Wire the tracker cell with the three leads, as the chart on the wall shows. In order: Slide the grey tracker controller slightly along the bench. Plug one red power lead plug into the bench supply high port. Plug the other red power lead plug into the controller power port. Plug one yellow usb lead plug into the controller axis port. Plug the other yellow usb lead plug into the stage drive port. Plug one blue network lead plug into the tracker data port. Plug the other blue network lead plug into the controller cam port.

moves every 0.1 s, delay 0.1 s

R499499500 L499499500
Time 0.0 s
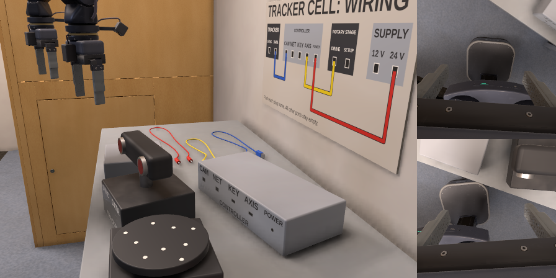C518 R431541453500600500562500422110e384470391 L383535513500600500562500422110e305468514

B501497497
B503488489
B505475479
B508462468
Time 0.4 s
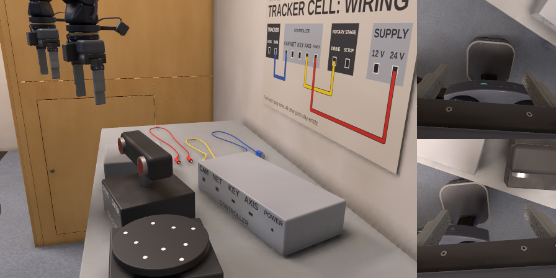C518 R435540447500600500560500420110e386470386 L388535509500600499560499420110e311468512

L502500495 B510453459
B511445451
B511439446
B512434442
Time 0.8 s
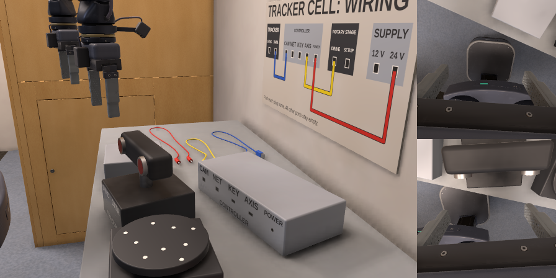C518 R452541417500600500548500413110e395470363 L413536484500600500549500413110e337468498

B513433441
B512437444
B511440447
B510445452
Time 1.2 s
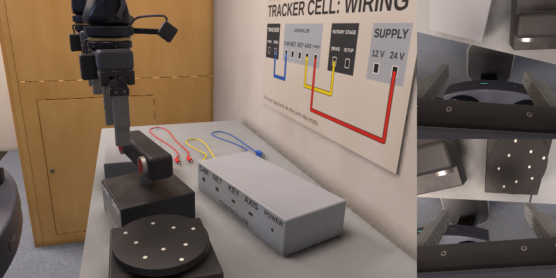C518 R465541377500600500534500406110e401470334 L439536450500600500534500406110e365468476

B509455461
B507468471
B505479481
R498499502
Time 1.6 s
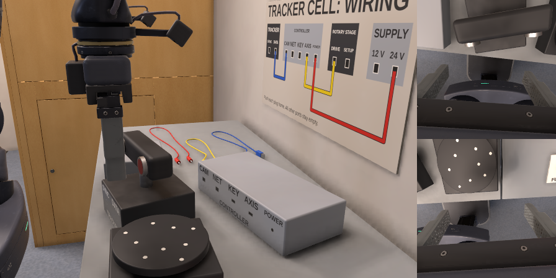C518 R470541354500600500525500403110e402470317 L450536429500600500525500403110e379468462

hold
hold
hold
hold
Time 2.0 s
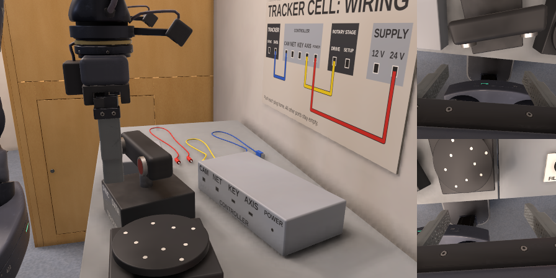C518 R470540354500600500525500403110e402470317 L450536429500600500525500403110e380468462

hold
hold
L500500500500500500490
L507503500500499500500
L516508500500498500500
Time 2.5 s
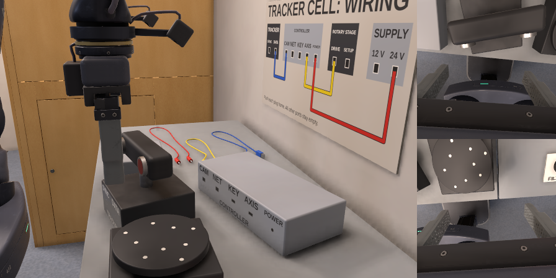C518 R470541354500600500525500403110e402470317 L451536429500600500525500403110e381468461

L532515499500496500500
L545521498500494499500
L555527498500492499500
L557529498500492499500
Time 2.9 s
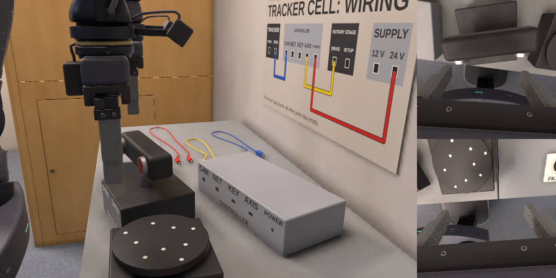C518 R470541354500600500525500403110e402470317 L466543428500600500531500405100e397472455

L557533499500493499500
L553537499500493499500
L551542499500493499500
L549545499500494499500
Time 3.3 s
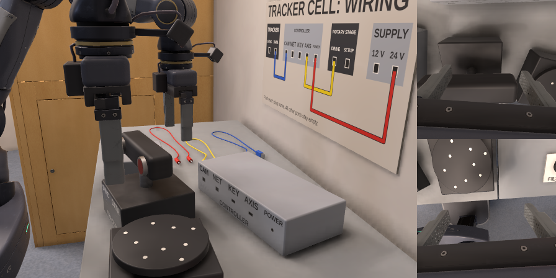C518 R470541354500600500525500403110e402470317 L489557427499600500541500409100e418483448

L547548499500494499500
L542547499500494499500
L526546499
L510545500
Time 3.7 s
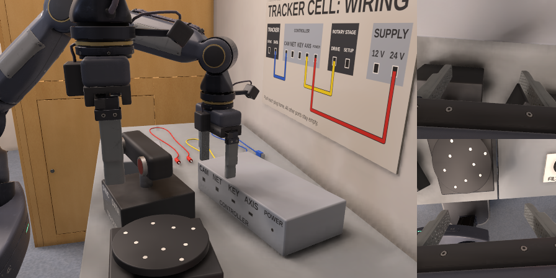C518 R470541354500600500525500403110e402470317 L508577426499600500549501413100e435499443

L500540500
L499532501
L499523501
L499516500
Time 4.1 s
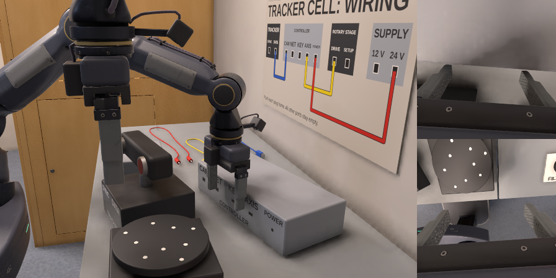C518 R470541354500600500525500403110e402470317 L509593426500600500549500413100e438504443

L499507500
hold
L499499501
hold
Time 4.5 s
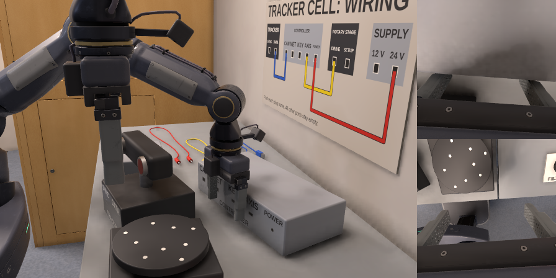C518 R470541354500600500525500403110e402470317 L509596426500600500549500413100e439505443

hold
hold
L498498500
hold
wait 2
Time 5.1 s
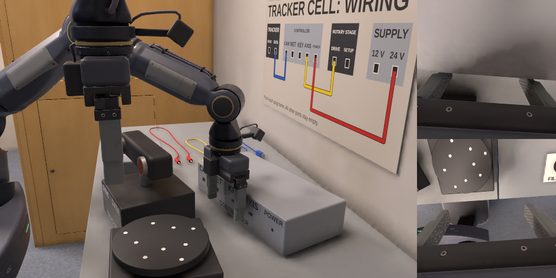C518 R470541354500600500525500403110e402470317 L508595426500600500549500413100e438505443

L501499502
L503499503
L507499505
L509500506
L512500508
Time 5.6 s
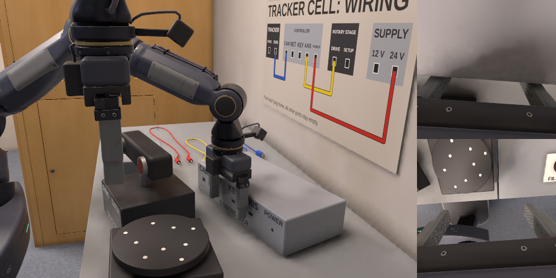C518 R470541354500600500525500403110e402470317 L511595427500600500549500413100e440507443

L515500510
L520500513
L523501515
L519500514500501499500
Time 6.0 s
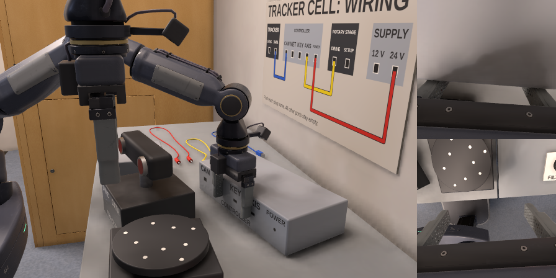C518 R469540353500600500525500403110e402470317 L514596428499600500550500413100e442512442

L514499512
hold
hold
L504498506
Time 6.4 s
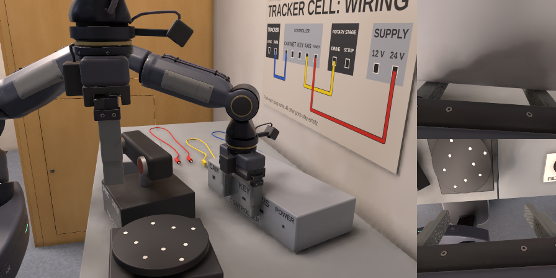C518 R470541353500600500525500403110e402470317 L517596430500600500548500413100e444514443

hold
L504498506500499499460
L502498505500499499460
L500498503500499499460
L494497500500499499460
L489494497500499500460
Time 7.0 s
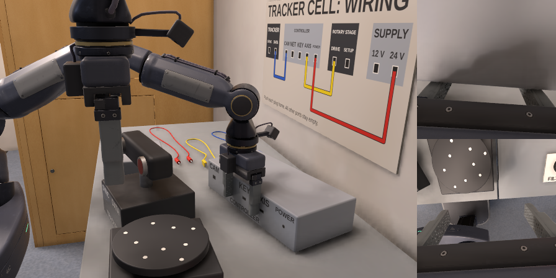C518 R471541353500600500525500403110e402470317 L517596430501600500549500413076e443513443

L489479496500500500463
L494463498
L496453504500502500500
L493457511500506500500
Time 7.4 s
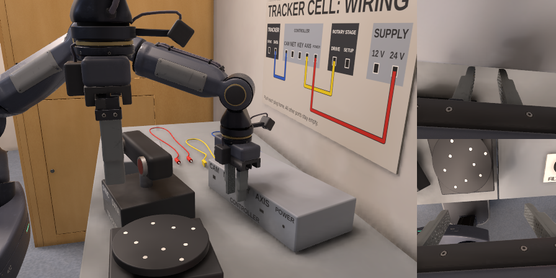C518 R470541354500600500525500403110e402470317 L514586430501600500549500413031e439505443

L484472531500517499500
L475488550501529498500
L470497561501535497500
L470498561500536497500
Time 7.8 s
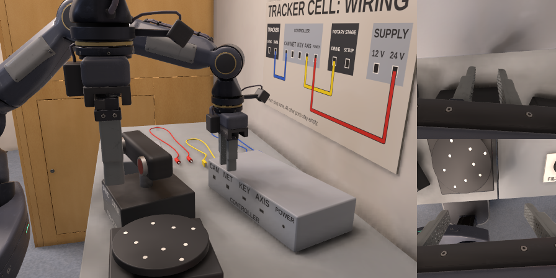C518 R470541354500600500525500403110e402470317 L508576444503600501521500402031e429494456

L470499562500536497500
L470500561500536498500
L470499560500536498500
L470499560500536497500
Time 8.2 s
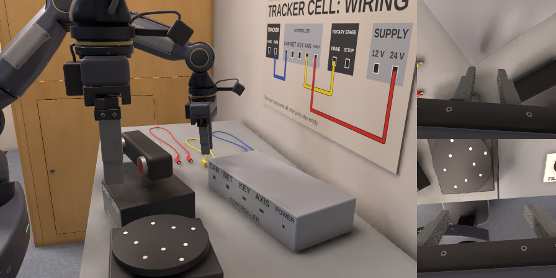C518 R470541354500600500525500403110e402470317 L496576470507600498471500404031e417489474

L469499561499536497500
L469500559499535498500
L469501559498536499500
L471504556498535499500
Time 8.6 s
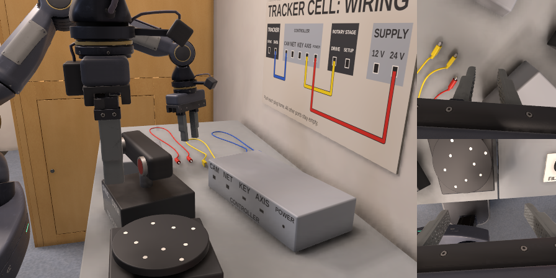C518 R470541354500600500525500403110e402470317 L484576495508599492427501431031e406490488

L475518548498530499500
L481531536499522499500
L489532519500512499500
L495524507500505499500
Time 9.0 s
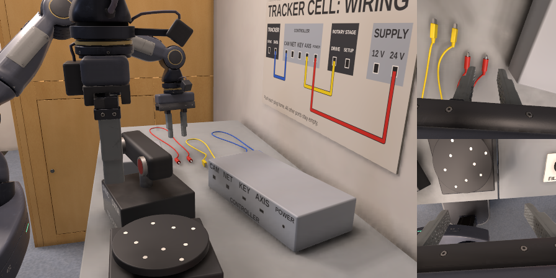C518 R470541354500600500525500403110e402470317 L475585513505599487407500463031e403497497

L499513500
hold
hold
hold
